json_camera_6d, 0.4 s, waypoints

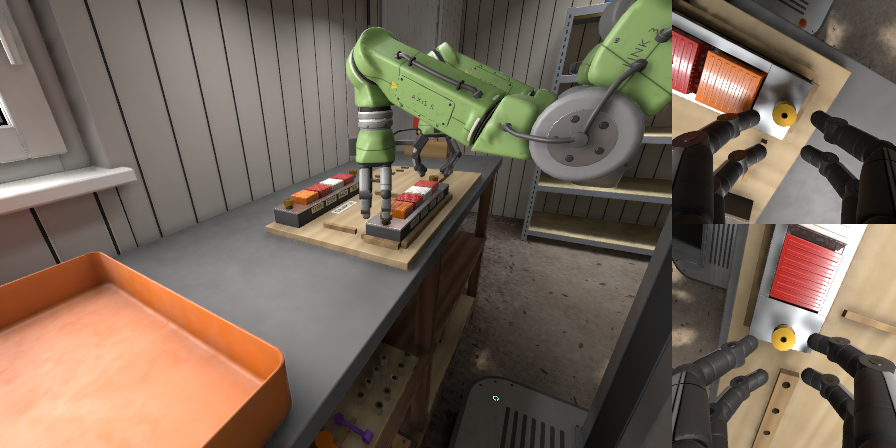R 264 -146 823, 6 91 40, -97 -5 25, 45, tips 18 -31 147, 18 30 147, -18 25 145, -18 -24 145. L 79 -32 593, 7 91 40, -16 41 -90, 46, tips 19 32 146, 18 -30 147, -18 -25 145, -18 25 145. Base. Camera 1152, -6 -91 -40
{"right": {"position": [0.264, -0.146, 0.823], "rotation": [-0.250, 0.405, -0.879, -0.966, -0.049, 0.252], "gripper": 0.045, "thumb": [0.018, -0.031, 0.147], "index": [0.018, 0.030, 0.147], "middle": [-0.018, 0.025, 0.145], "ring": [-0.018, -0.024, 0.145]}, "left": {"position": [0.079, -0.032, 0.593], "rotation": [0.985, 0.005, -0.170, -0.157, 0.409, -0.899], "gripper": 0.046, "thumb": [0.019, 0.032, 0.146], "index": [0.018, -0.030, 0.147], "middle": [-0.018, -0.025, 0.145], "ring": [-0.018, 0.025, 0.145]}, "base": [0.000, 0.000, 0.000]}

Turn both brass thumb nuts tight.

{"right": {"position": [0.262, -0.188, 0.804], "rotation": [-0.251, 0.405, -0.879, -0.966, -0.050, 0.253], "gripper": 0.051, "thumb": [0.019, -0.032, 0.146], "index": [0.018, 0.034, 0.147], "middle": [-0.018, 0.033, 0.146], "ring": [-0.018, -0.032, 0.146]}, "left": {"position": [0.076, -0.074, 0.575], "rotation": [0.985, 0.005, -0.170, -0.158, 0.409, -0.899], "gripper": 0.050, "thumb": [0.019, 0.033, 0.146], "index": [0.018, -0.032, 0.146], "middle": [-0.018, -0.032, 0.147], "ring": [-0.018, 0.032, 0.147]}, "base": [0.000, 0.000, 0.000]}
